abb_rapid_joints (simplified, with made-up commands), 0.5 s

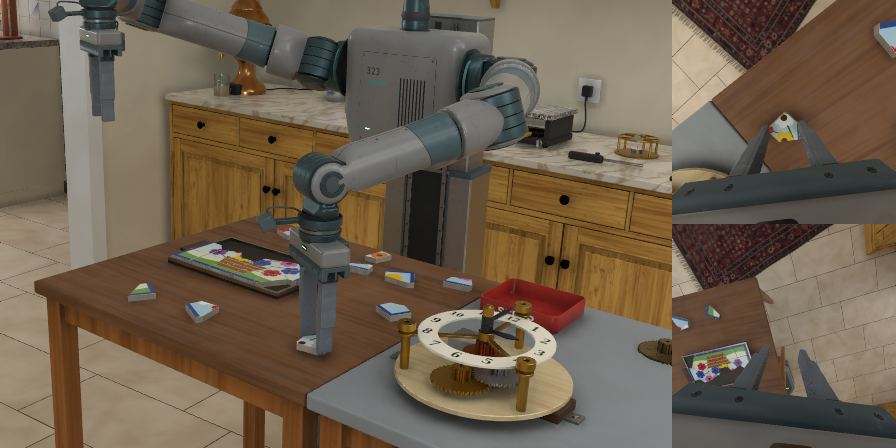R joints 117 53 -102 89 -74 100 62, 618 -400 283, 0 0 -100, -46 -89 0, 53. L joints 92 22 -109 56 -78 76 -1, 780 225 24, 0 0 -100, -54 -84 0, 54. Torso joints 657. Base. Camera 1873 923 607, -82 -50 -29, -53 85 4
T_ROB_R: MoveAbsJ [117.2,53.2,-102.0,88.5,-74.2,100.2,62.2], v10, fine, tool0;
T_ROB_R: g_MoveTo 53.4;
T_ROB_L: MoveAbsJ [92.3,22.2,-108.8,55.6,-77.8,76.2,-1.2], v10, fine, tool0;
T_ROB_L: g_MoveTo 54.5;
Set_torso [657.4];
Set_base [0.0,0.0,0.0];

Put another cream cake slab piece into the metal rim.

T_ROB_L: MoveAbsJ [95.6,23.5,-108.1,68.1,-79.0,77.1,-11.6], v100, fine, tool0;
T_ROB_L: g_MoveTo 49.9;
Set_base [-0.1,0.0,0.0];
